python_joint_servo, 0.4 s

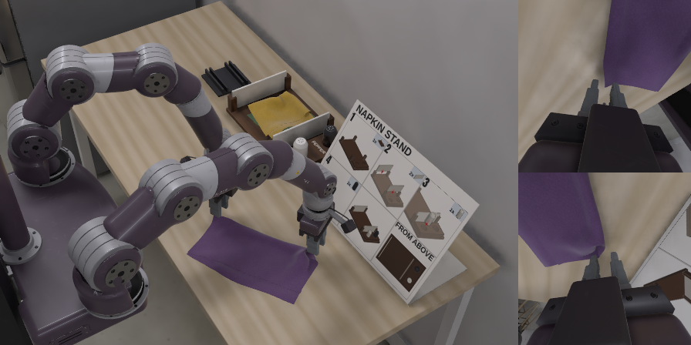R joints -6 65 20 54 -3 39 -111, 573 -142 49, 2 -3 -100, 87 49 0, 24. L joints -16 39 46 75 -3 22 -41, 429 85 51, -3 3 -100, -87 -49 1, 24. Torso joints 789. Base. Camera -103 -980 1404, 36 59 -72, 85 -52 0
right.servo_j([-0.104, 1.141, 0.347, 0.945, -0.048, 0.688, -1.946])
right.gripper.move(0.024)
left.servo_j([-0.287, 0.673, 0.803, 1.304, -0.052, 0.392, -0.722])
left.gripper.move(0.024)
torso.move(0.789)
base.move(0.000, 0.000, 0.000)

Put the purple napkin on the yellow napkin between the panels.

right.servo_j([-0.102, 0.834, 0.489, 1.239, 0.004, 0.563, -1.570])
left.servo_j([-0.309, 0.632, 0.728, 1.295, 0.023, 0.511, -1.179])
